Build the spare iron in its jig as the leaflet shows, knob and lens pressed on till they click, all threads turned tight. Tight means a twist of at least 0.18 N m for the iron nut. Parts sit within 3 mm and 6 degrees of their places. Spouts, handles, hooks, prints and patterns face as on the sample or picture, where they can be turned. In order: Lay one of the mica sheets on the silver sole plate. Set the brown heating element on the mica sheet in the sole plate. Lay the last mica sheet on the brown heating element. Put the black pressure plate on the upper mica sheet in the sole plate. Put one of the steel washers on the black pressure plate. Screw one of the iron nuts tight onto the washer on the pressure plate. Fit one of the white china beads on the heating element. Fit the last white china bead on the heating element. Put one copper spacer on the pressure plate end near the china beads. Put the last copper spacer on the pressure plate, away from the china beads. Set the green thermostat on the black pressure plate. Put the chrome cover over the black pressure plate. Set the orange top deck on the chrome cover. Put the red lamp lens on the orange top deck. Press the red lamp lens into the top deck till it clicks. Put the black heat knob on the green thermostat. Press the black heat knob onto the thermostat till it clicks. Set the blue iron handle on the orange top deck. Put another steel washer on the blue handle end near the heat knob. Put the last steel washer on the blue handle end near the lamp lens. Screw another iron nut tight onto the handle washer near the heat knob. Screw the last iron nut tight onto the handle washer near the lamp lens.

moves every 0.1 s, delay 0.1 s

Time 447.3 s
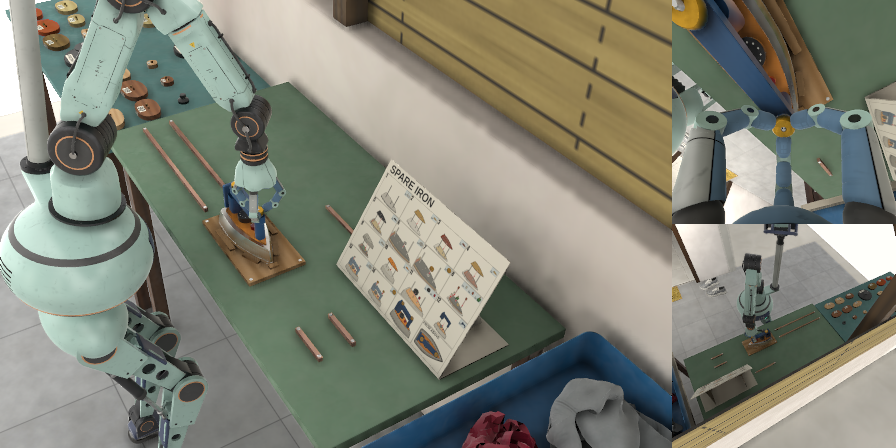C540 R458780599500600500577500436020t500481632i516507632m485508632e408647606

R500500500501552500500
R500500500500551500500
R500499500500551500500
R500499500500552500500
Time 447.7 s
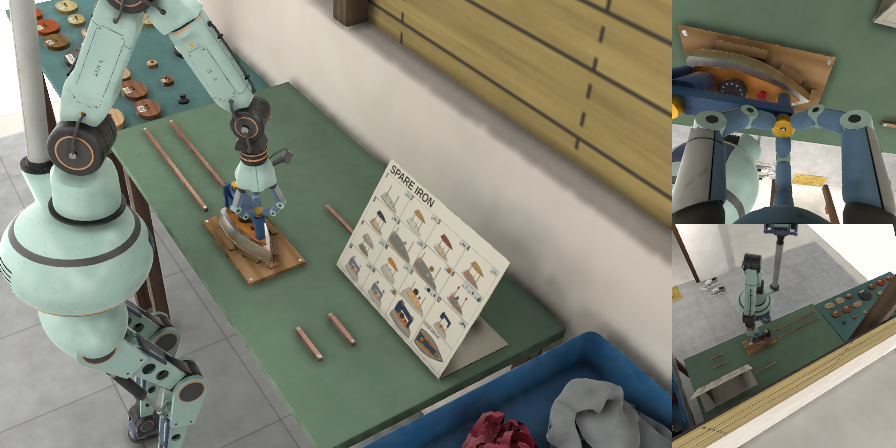C540 R458780599499600500510500401020t500481632i516507631m484508632e408647606

R500499500500552500500
R500500500500551500500
R500500500500552500500
R500499500499552500500
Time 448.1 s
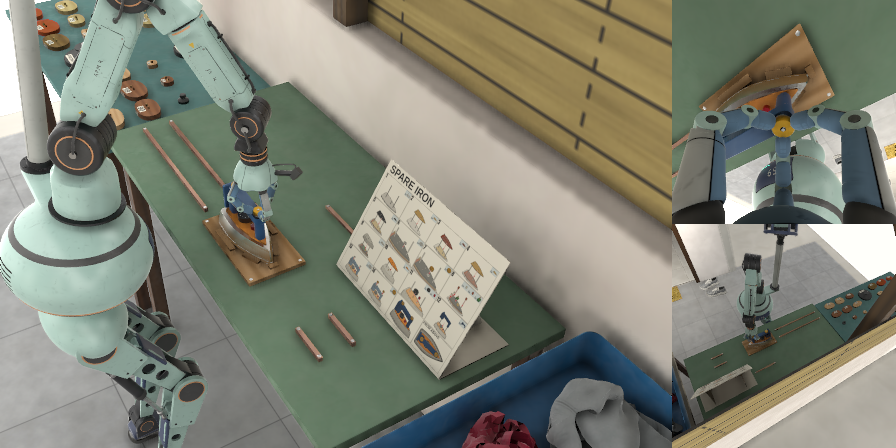C540 R457780599499600501437500422020t500481632i516507631m484508632e408647606

R500499500499551500500
R500499500500548500500
R500499499500530500500
R501500499500510500500
